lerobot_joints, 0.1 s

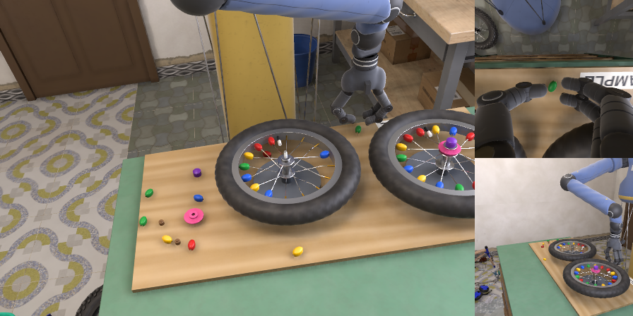R joints 73 4 -112 102 -70 -22 109, 502 147 43, 0 0 -100, 20 98 0, 22, tips 0 -23 159, 15 21 160, -15 21 160. Torso joints 878. Camera 1359 -313 789, -74 9 -67, 22 97 -11
{"j1.pos": 72.6, "j2.pos": 4.4, "j3.pos": -112.3, "j4.pos": 102.4, "j5.pos": -70.5, "j6.pos": -22.2, "j7.pos": 109.1, "grip.pos": 14, "thumb_x.pos": 0.0, "thumb_y.pos": -22.8, "thumb_z.pos": 158.5, "index_x.pos": 15.2, "index_y.pos": 21.4, "index_z.pos": 160.1, "middle_x.pos": -15.2, "middle_y.pos": 21.4, "middle_z.pos": 160.2, "t1.pos": 878.2}

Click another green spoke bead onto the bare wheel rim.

{"j1.pos": 71.5, "j2.pos": 4.9, "j3.pos": -112.1, "j4.pos": 101.8, "j5.pos": -70.3, "j6.pos": -23.1, "j7.pos": 112.2, "grip.pos": 14, "thumb_x.pos": 0.0, "thumb_y.pos": -22.4, "thumb_z.pos": 158.8, "index_x.pos": 15.2, "index_y.pos": 21.0, "index_z.pos": 160.1, "middle_x.pos": -15.2, "middle_y.pos": 21.5, "middle_z.pos": 160.1, "t1.pos": 878.2}
